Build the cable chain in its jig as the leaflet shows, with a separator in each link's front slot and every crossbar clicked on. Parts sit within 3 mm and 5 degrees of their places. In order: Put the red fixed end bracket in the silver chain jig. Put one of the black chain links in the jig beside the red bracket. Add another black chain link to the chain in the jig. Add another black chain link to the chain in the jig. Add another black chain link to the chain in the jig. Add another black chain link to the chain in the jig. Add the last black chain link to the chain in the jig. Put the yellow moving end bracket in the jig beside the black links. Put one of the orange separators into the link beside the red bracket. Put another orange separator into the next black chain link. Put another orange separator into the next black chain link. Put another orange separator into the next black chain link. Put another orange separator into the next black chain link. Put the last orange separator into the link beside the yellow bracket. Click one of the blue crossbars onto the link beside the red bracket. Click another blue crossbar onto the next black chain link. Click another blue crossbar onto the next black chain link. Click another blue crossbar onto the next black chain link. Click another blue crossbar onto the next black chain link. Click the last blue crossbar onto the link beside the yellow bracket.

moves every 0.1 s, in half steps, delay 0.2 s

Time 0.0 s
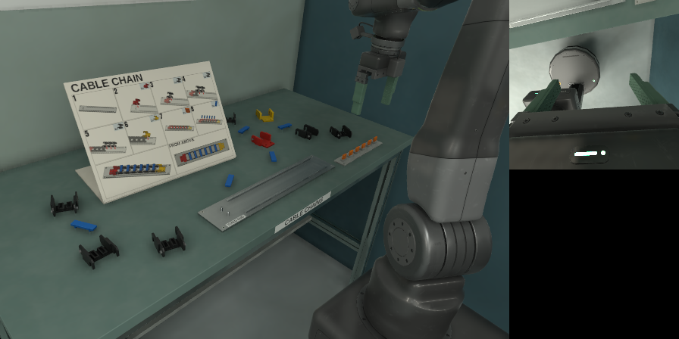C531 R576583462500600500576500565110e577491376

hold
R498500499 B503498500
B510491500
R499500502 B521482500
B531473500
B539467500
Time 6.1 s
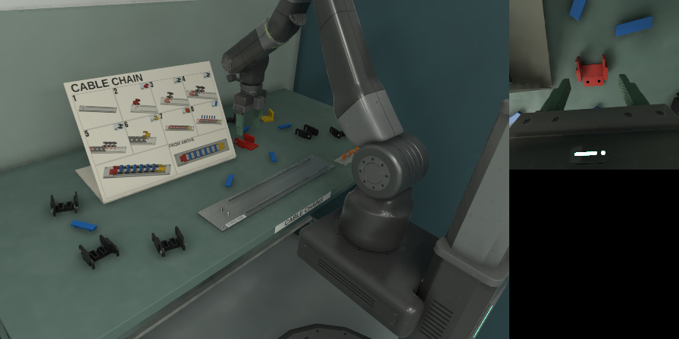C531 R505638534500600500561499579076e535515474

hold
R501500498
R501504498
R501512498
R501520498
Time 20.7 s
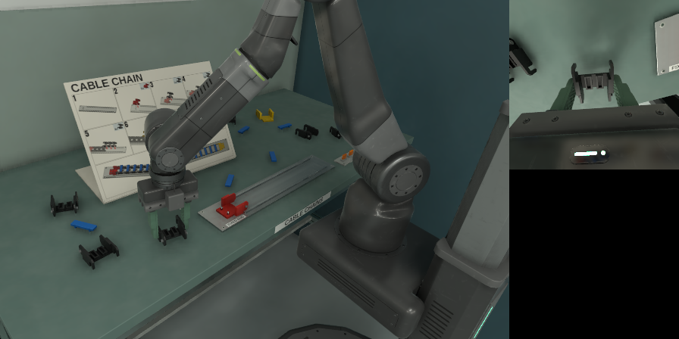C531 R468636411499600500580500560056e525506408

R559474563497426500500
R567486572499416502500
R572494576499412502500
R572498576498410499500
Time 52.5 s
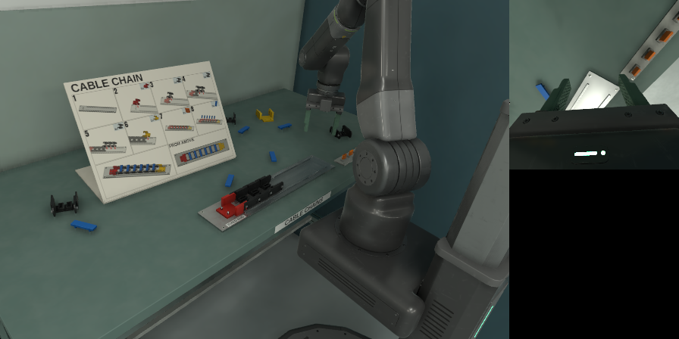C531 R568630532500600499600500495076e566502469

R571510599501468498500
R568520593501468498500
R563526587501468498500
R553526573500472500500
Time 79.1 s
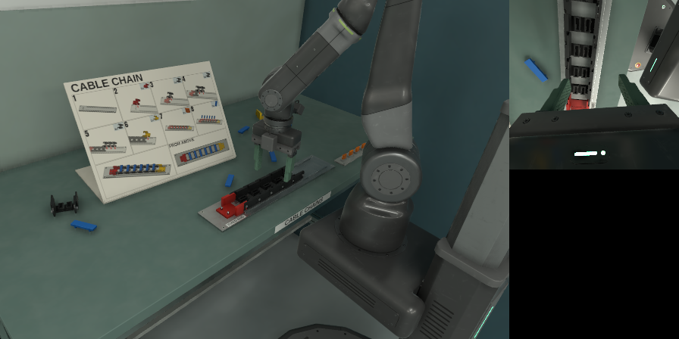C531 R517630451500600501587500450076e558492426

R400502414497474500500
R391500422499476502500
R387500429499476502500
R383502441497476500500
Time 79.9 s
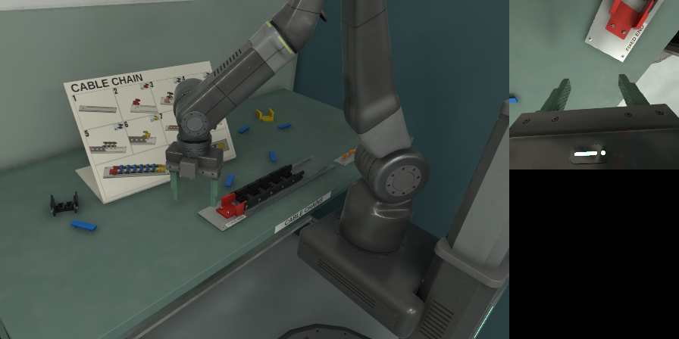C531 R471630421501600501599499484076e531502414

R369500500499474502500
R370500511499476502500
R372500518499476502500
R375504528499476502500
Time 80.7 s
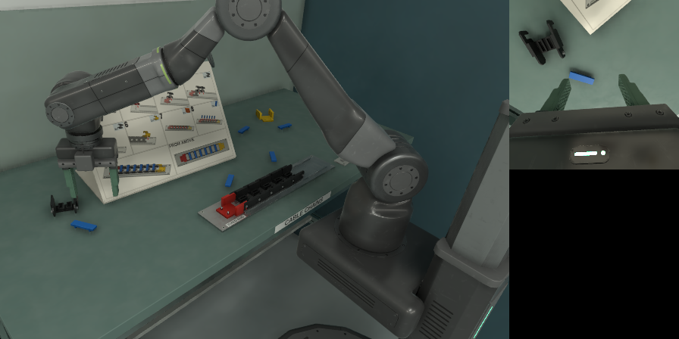C531 R416633427500600500598500521076e496530416

R432522532500482503500
R456514521500488503500
R476508514500494503500
R489502507
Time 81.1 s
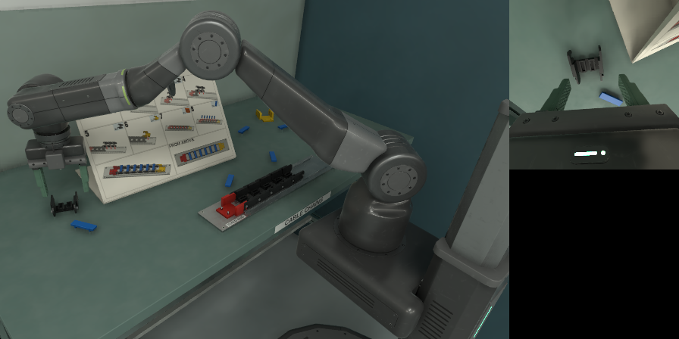C531 R400638434501600500594499533076e485546420

R499498502
hold
hold
hold
hold
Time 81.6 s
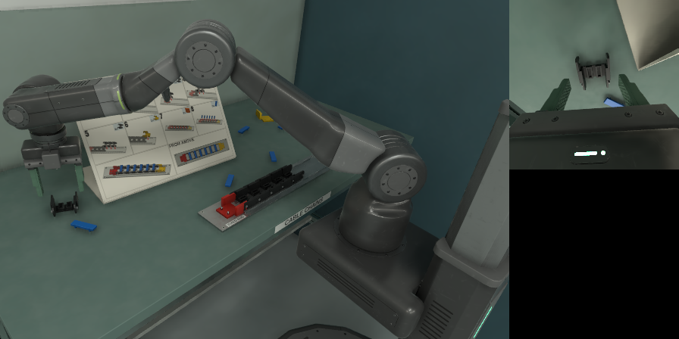C531 R398638434500600500594500534076e484547420

hold
R503496500
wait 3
R503504500500498500500
R503510500500496500500
R502520501500494500500
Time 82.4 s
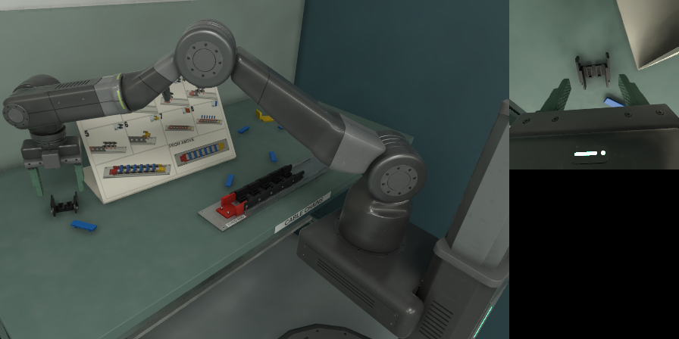C531 R398638434500600500594500534076e484547420

R502526501
R504530501500498500500
R504530501
R503524500
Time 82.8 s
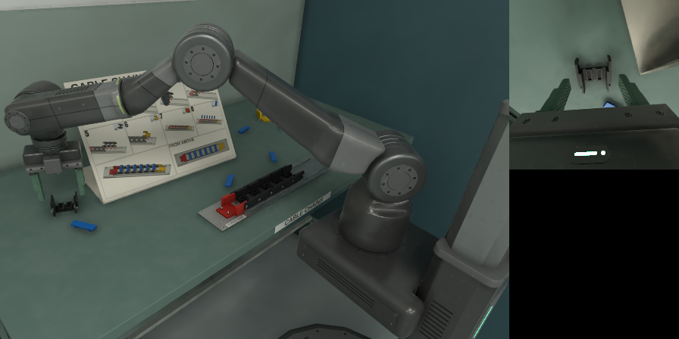C531 R398643435500600500593500537076e483550420

R501514498
R501506498
R503500500
hold
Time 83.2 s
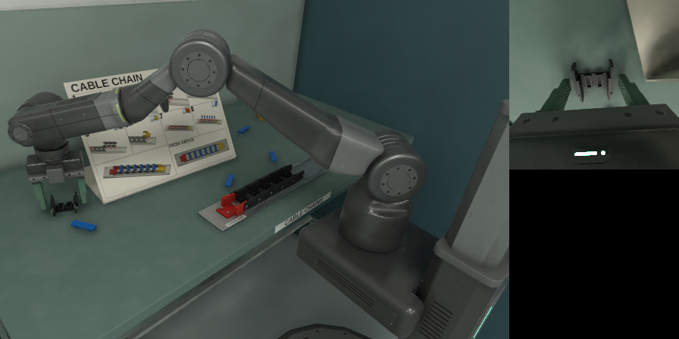C531 R398648435500600500593500538076e482552420

R503498500500500500460
R503498500500500500460
R503498500500500500460
hold
R503498500500500500460
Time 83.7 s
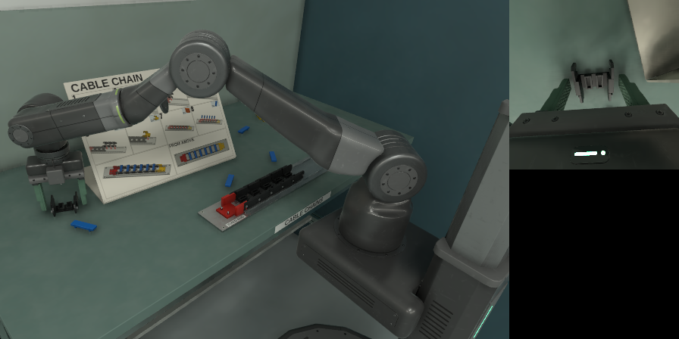C531 R398648435500600500593500538070e482552420

R503498500500500500490
R503498500500500500490
R503498500500500500490
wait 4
R503488500
R503476500
R505458497500498503500
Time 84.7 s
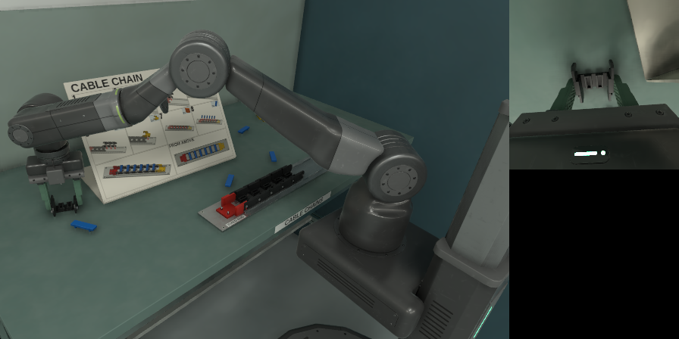C531 R398648435501600500593499538056e482552420

R512446495499496502500
R530436483500490500500
R550440474500484500500
R575448461500476500500
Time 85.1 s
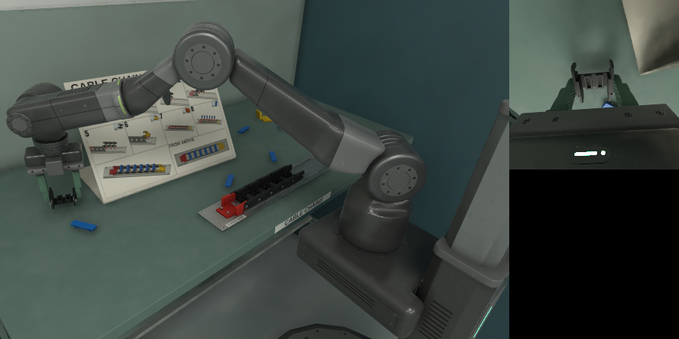C531 R400639434500600500592500540056e486544419

R595462452500470500500
R609478448500466500500
R615490450500466500500
R619496454498464499500
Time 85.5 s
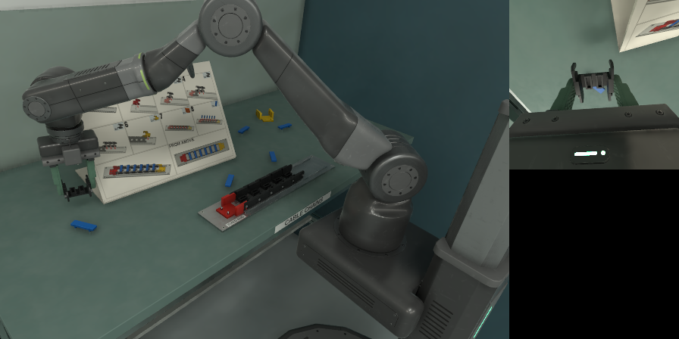C531 R416630425499600500583501556056e500525415

R623496459498464499500
R624496468500464500500
R624498473500464500500
R626498480498464499500
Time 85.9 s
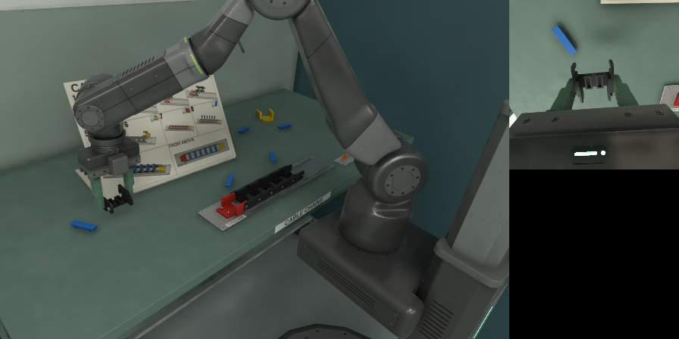C531 R442629416499600499565501576056e517511411

R627498489498464499500
R626498502498464499500
R625498513498464499500
R624498526498464499500
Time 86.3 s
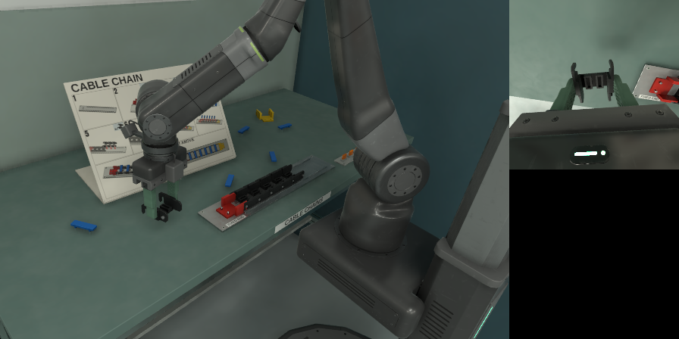C531 R468629413499600499542502591056e534501411

R621500536500464500500
R617500551500464500500
R609498563498464499500
R603498573498464499500
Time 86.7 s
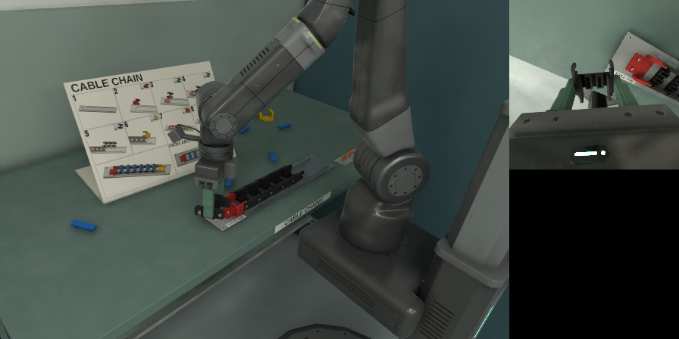C531 R494629419499600498516503599056e550494416

R597500581500464500500
R589500590501464498500
R581498597501464498500
R573498603501464498500
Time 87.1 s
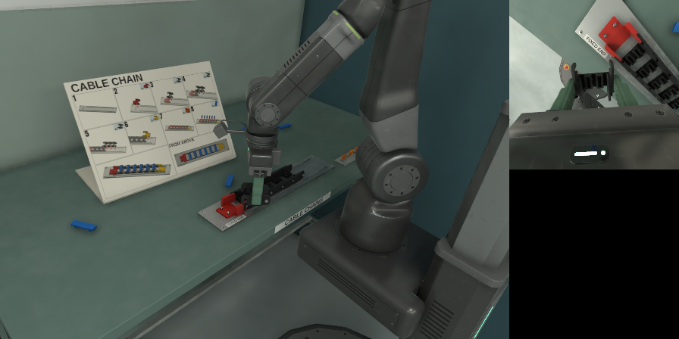C531 R518629438500600496485504599056e563492422

R569500607501464498500
R562500612501464498500
R557500616501464498500
R551500616501464498500
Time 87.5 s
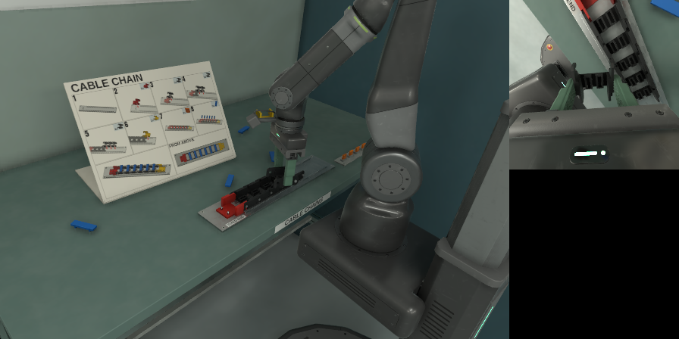C531 R531629457501600495462505593056e566491428

R547502612503464497500
R539508600503466497500
R529516584501470498500
R520526564501478498500
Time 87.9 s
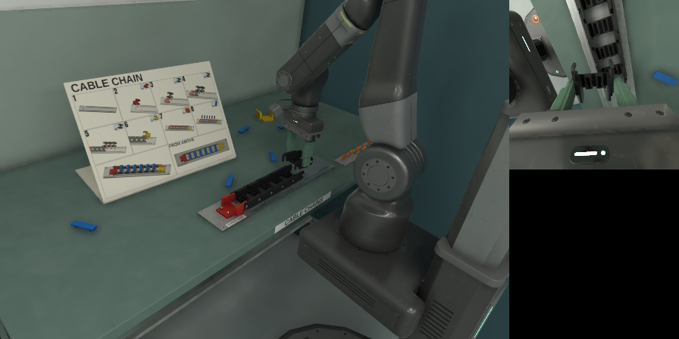C531 R542629480502600496439505579056e562493440

R512530544501486498500
R505530522501492498500
R501524508
R500516503
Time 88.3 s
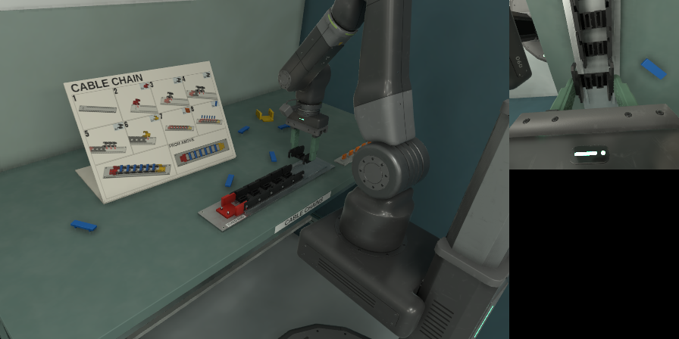C531 R546635492504600496428505569056e557497451

R500508500
R500504500
hold
hold
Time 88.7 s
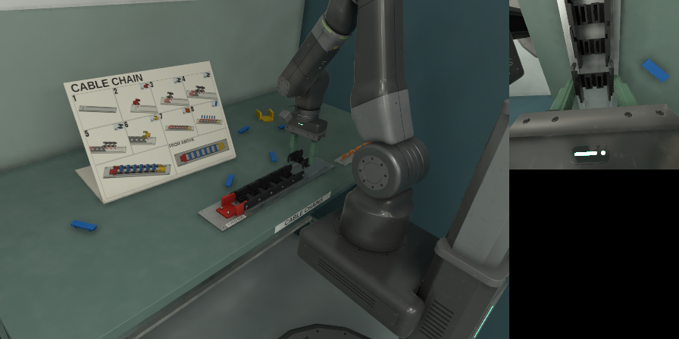C531 R546638493504600496428505569056e555498454

hold
hold
hold
R498500499
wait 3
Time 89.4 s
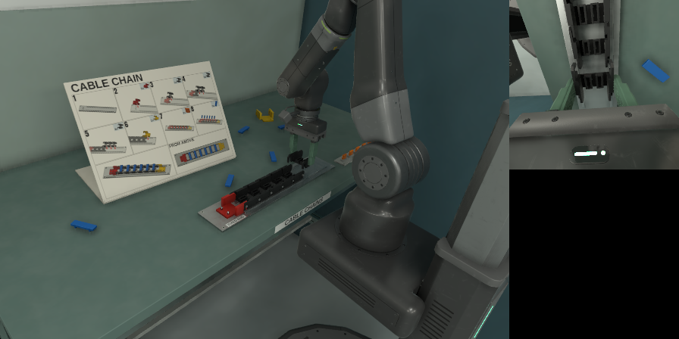C531 R545639493504600496428505569056e555498454

R501502498
R501506498
R501508498
R503506497
R505504497
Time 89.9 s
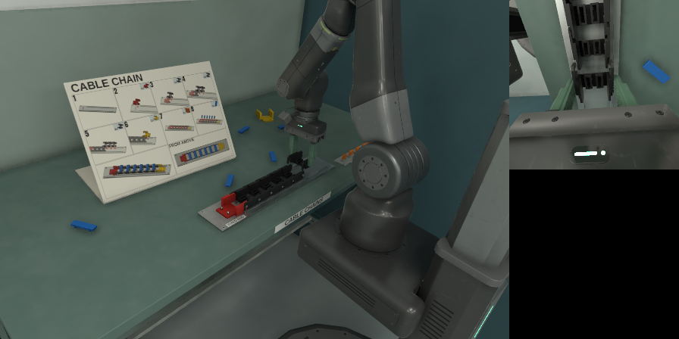C531 R546640493504600496428505569056e554499455

hold
R501504498
R500508497
R498510499
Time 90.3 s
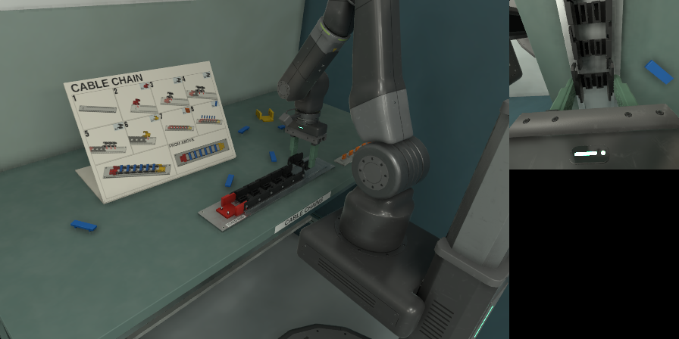C531 R546641492504600496428505569056e553499455

R500510500
R501512498
R501512498
R501510498
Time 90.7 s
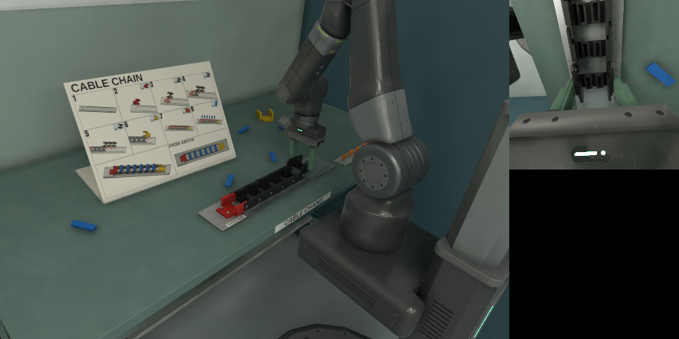C531 R546643492504600496428505569056e552500458

R501506498
R500504500
R499502502
R497502503502500501500
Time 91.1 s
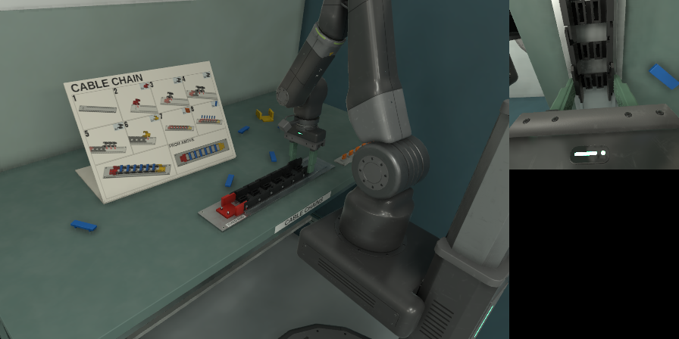C531 R546645492504600496428505569056e550501459

R499502502503500503500
R500504500505500504500
R501508498506500505500
R501508498506500505500
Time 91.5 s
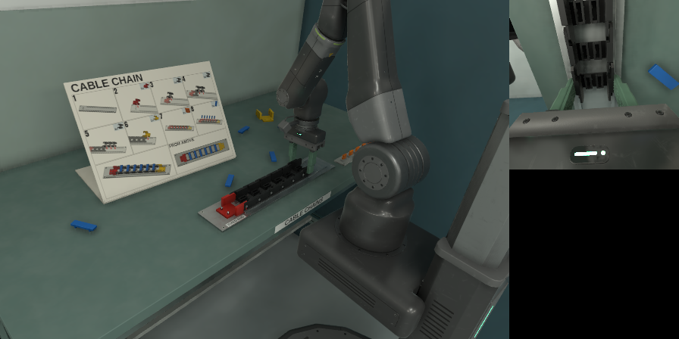C531 R546646493502600498428503569056e550501460

R501504498
hold
hold
R501502498500500500520
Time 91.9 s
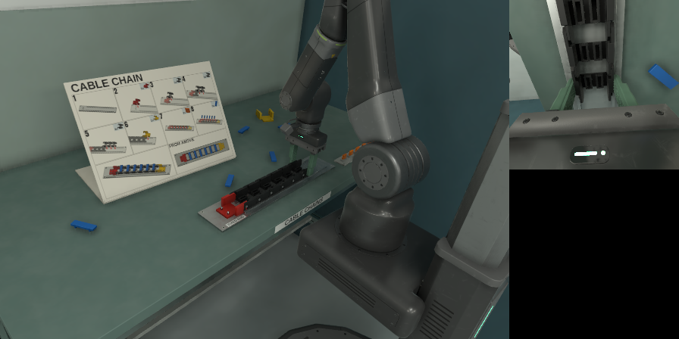C531 R546647493500600501428500569056e550502460

hold
hold
hold
hold
hold
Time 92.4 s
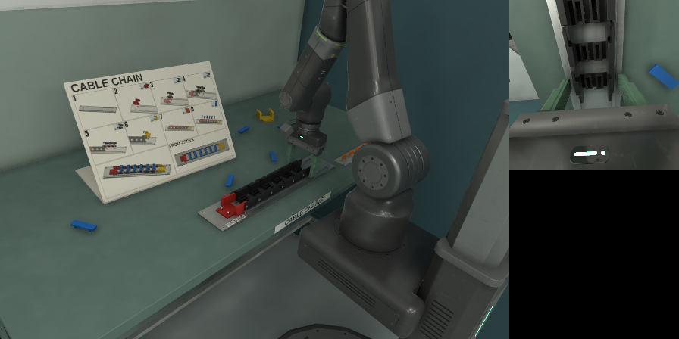C531 R546647493500600500428500569076e550502460

R500490497
R500478500
R500462503500502500500
R498448509500506500500
R494442526500516500500
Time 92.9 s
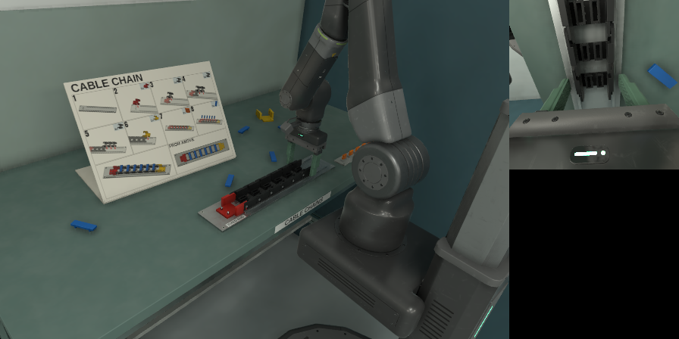C531 R546644493500600500428500569076e553499456

R489446551500528500500
R483460577500542500500
R477474596500554500500
R475488607500562500500
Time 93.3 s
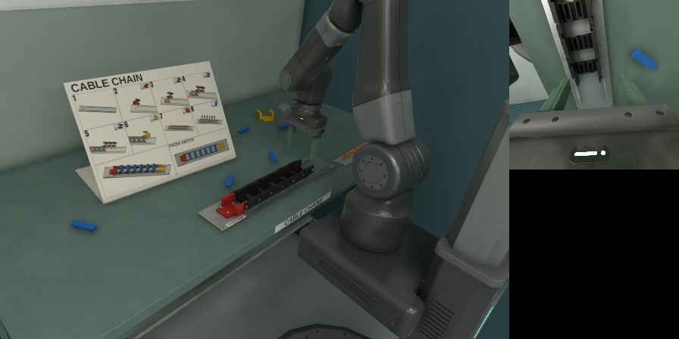C531 R543632503500600501443499582076e558497453

R475496614500564500500
R475500614500564500500
R475500614500564500500
R475500614500566500500
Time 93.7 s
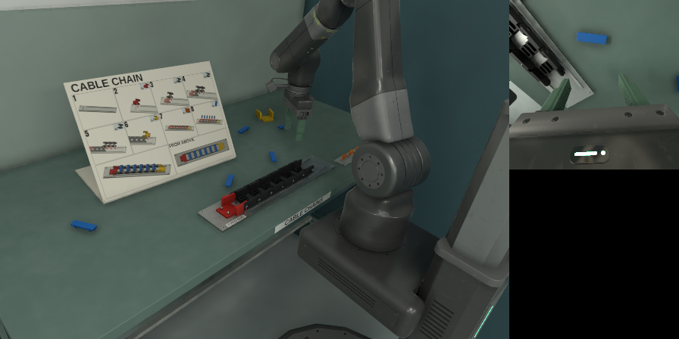C531 R538630524500600500481500598076e554503467

R475500614502566501500
R475498614503564500500
R473498613503564500500
R473504613500564500500
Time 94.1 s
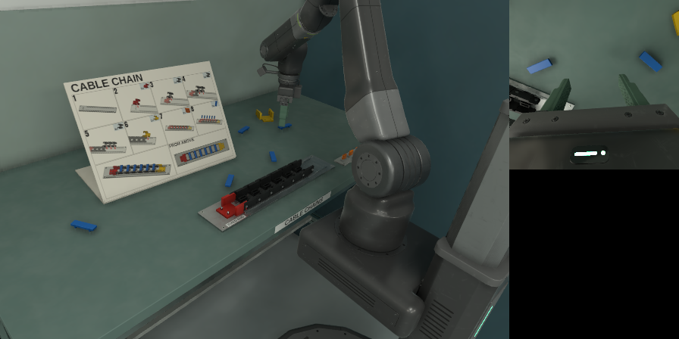C531 R533630549500600500529501596076e549514482

R474510612500564500500
R474518609502564501500
R478522601503564500500
R482524584503556500500
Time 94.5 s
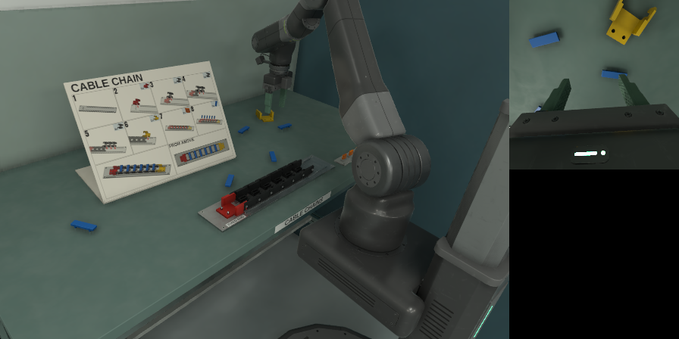C531 R527632573500600499570500572076e545529497

R484522565502546501500
R490514544502532501500
R494508526502518501500
R497502510502508501500
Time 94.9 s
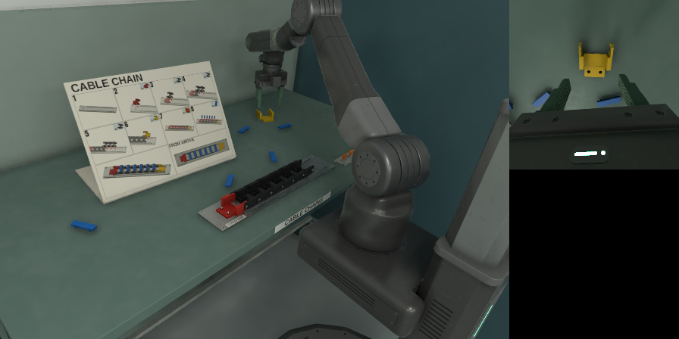C531 R523637591500600499592500540076e542544507

hold
hold
hold
hold
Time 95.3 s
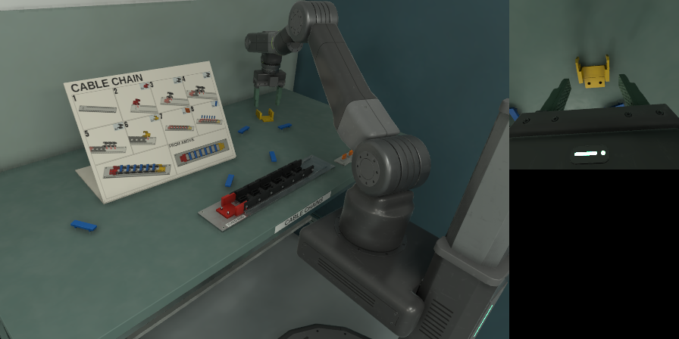C531 R522638593499600500594501535076e542546508

hold
R498496496
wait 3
R500504497
R500512497
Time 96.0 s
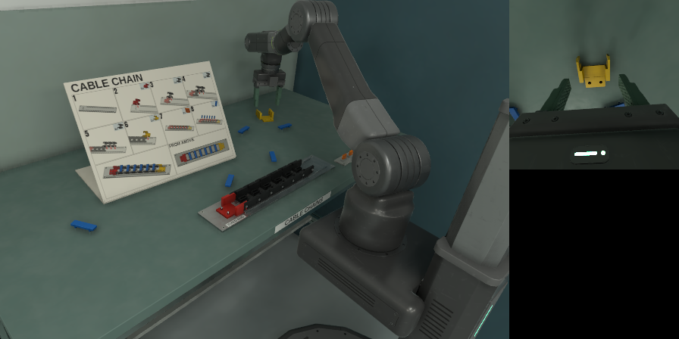C531 R522638593499600500594501535076e542545508

R501520496
R501526496
R501530496
R500530497501502498500
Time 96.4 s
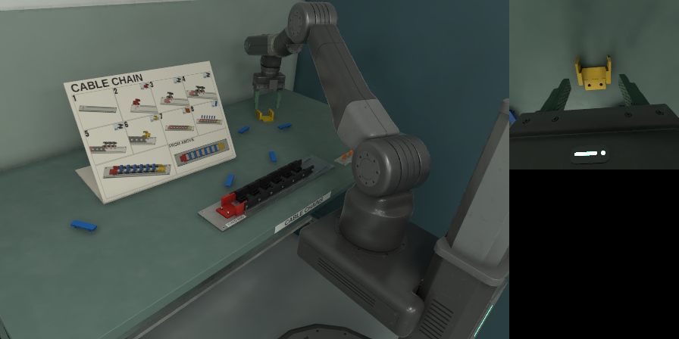C531 R522642593500600500594501535076e541547509

R500524497
R500516497500500500500
hold
hold
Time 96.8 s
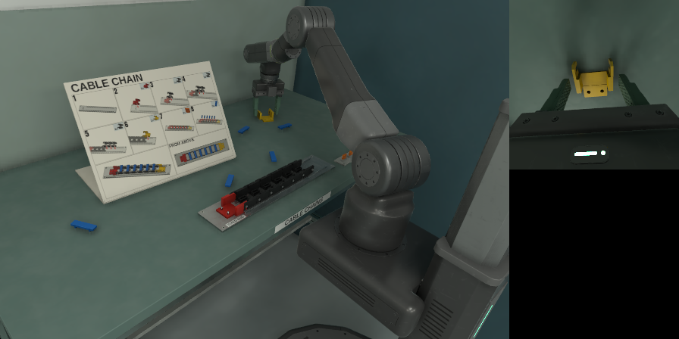C531 R522648592500600500594500534076e540550510

R498498499500500500460
R500498497500500500460
R500498497500500500460
R501496498500500500460
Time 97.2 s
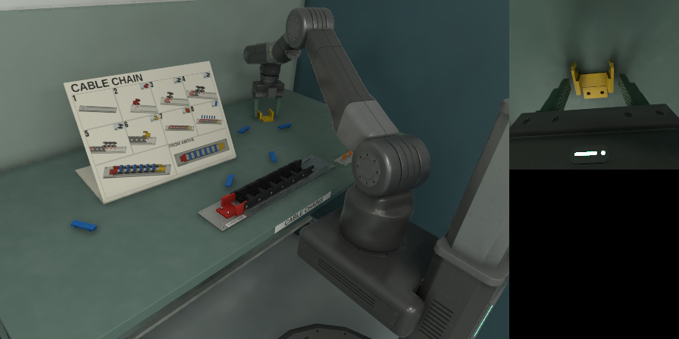C531 R522648592500600500594500534061e540550510

R501498498500500500490
R500498497502500501490
R500498497502500501490
hold
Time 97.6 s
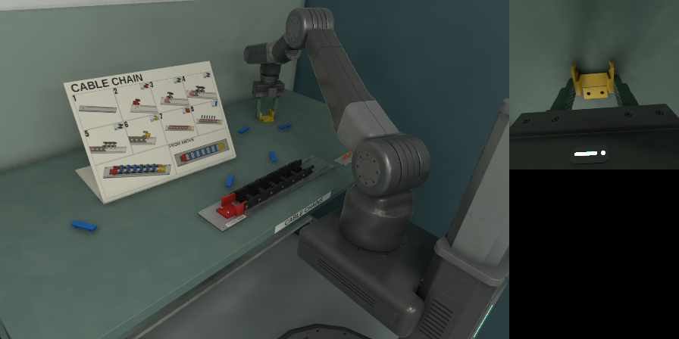C531 R522648593499600500594501534056e541550510

hold
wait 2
R500488497
R500476497
R500460494501498498500
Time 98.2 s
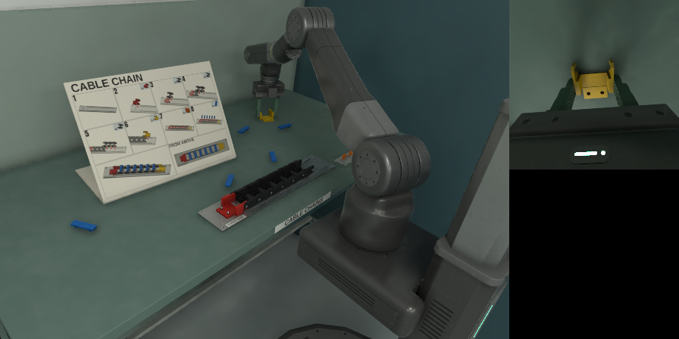C531 R522647593499600500594501534056e541549510

R503446487500494500500
R509438468500482500500
R518442447500468500500
R524454421499452502500
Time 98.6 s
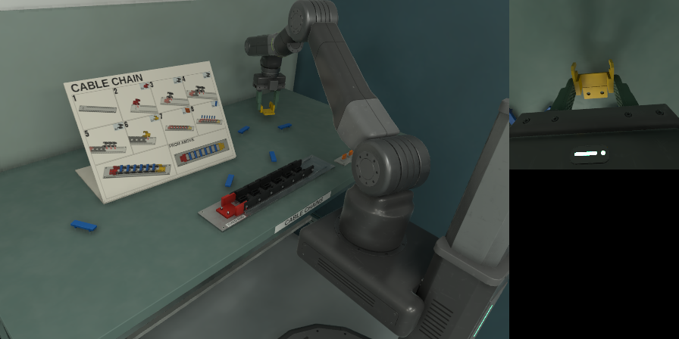C531 R523636588500600500590500543056e542542506

R531466401497442500500
R535480386497434500500
R536492382497430500500
R539498382497428500500
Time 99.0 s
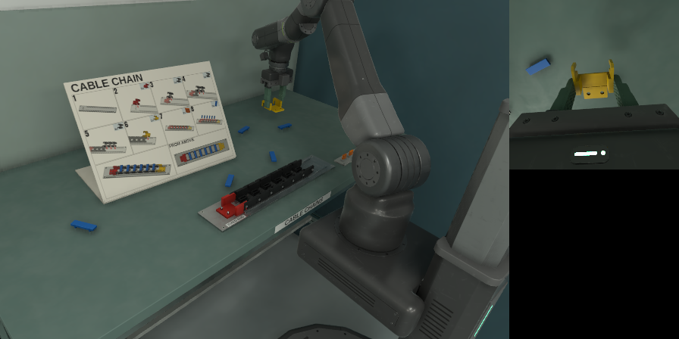C531 R529630570499600499568501573056e547524493

R539498382497428500500
R539498382497428500500
R538498380498428499500
R539498382498428499500
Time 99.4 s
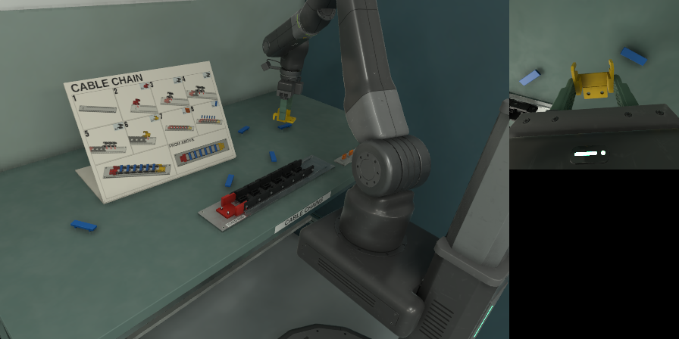C531 R538630545499600497521503598056e553510479

R539498382497430500500
R538498383497430500500
R537500387498430499500
R534506403498434499500
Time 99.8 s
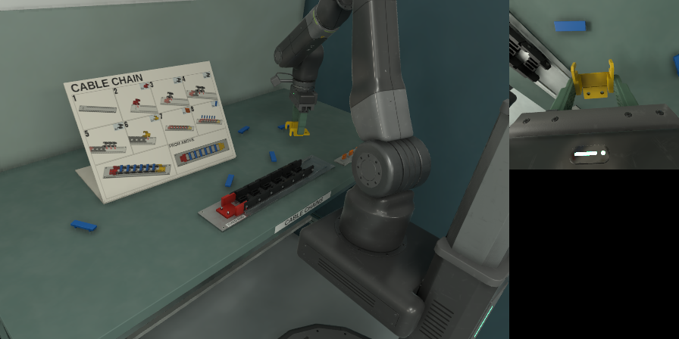C531 R546630521501600497469504595056e558501464

R527512421498442499500
R519520443498458499500
R512526461498472499500
R507528480498486499500
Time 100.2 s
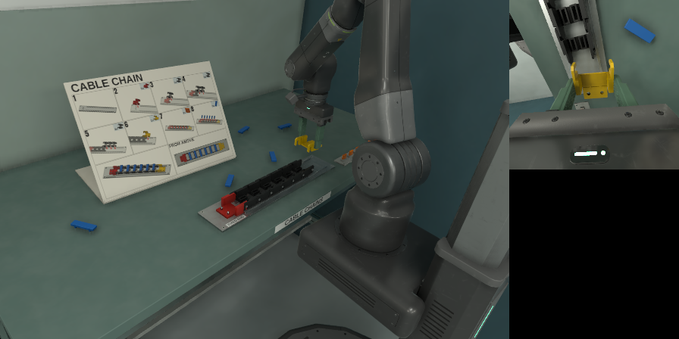C531 R552633503503600497433504574056e560497455

R504524493
R501516498500498500500
R500510500
hold
